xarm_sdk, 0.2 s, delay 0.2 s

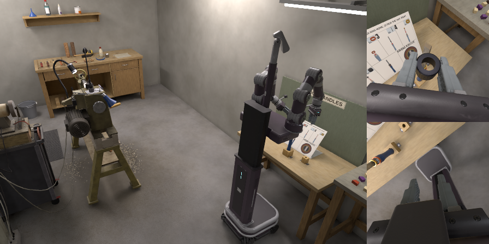R 336 -141 508, 1 0 -100, -43 -90 0, 36. L 394 121 455, 54 -62 -57, -76 -65 -1, 39. Base. Camera -1439 -1228 1524, 42 76 -49, 88 -48 0
right.set_servo_cartesian([335.7, -141.5, 507.9, -179.8, -0.3, -25.6])
right.set_gripper_position(327)
left.set_servo_cartesian([394.2, 120.7, 454.7, -179.1, -55.2, -50.1])
left.set_gripper_position(349)
base.move(0.0, 0.0, 0.0)

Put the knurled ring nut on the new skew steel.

right.set_servo_cartesian([335.6, -141.8, 507.7, -179.8, -0.2, -25.7])
left.set_servo_cartesian([400.8, 113.0, 454.7, -179.1, -55.2, -50.1])
left.set_gripper_position(259)
base.move(0.1, 0.1, 0.0)
